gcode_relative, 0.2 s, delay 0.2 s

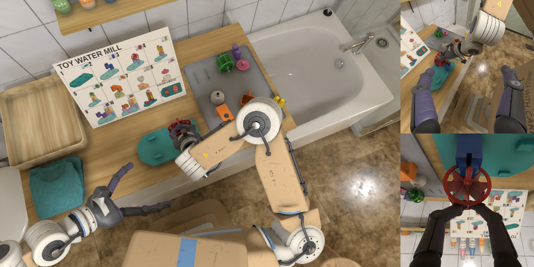R 466 -132 1000, 70 0 -71, -1 100 0, 0, tips 0 -5 145, 0 6 146. L 275 16 1215, 25 -82 -52, -89 -40 21, 126, tips 0 75 146, 0 -74 147. Base. Camera 141 -80 1880, 30 -12 -95, -37 -93 0

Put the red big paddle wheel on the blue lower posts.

T1 G91 G1 X0.2 Y-0.1 Z-3.9 A0.0 B-0.6 C1.4 S0.0
